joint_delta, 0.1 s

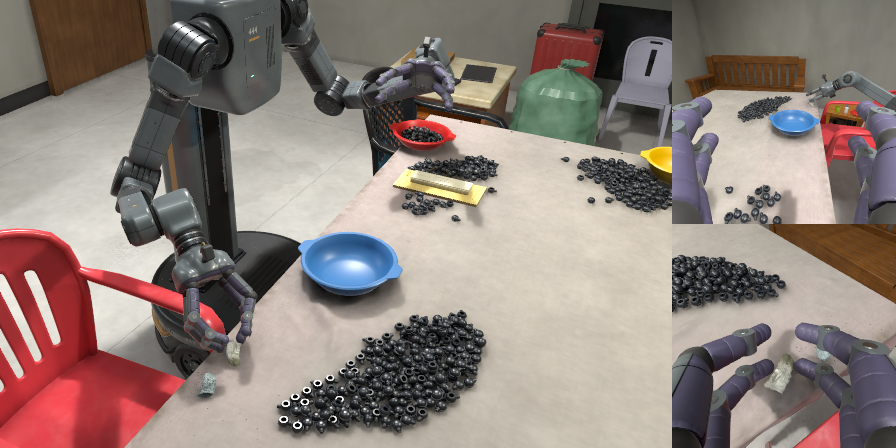R joints -22 17 57 111 -139 56 -104, 481 -711 55, 70 -43 -57, -52 -86 0, 25, tips 22 -22 175, 22 22 175, -22 22 175, -22 -22 175. L joints 10 27 -5 111 -74 70 -152, 548 33 280, 16 -98 -7, -99 -16 -2, 151, tips 22 88 176, 22 -88 176, -22 -88 176, -22 88 176. Torso joints 497. Camera 1008 -1407 846, -35 76 -54, 90 43 2

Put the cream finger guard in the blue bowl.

R496494498504499496500475t500510497i500485495m500485495r500515495
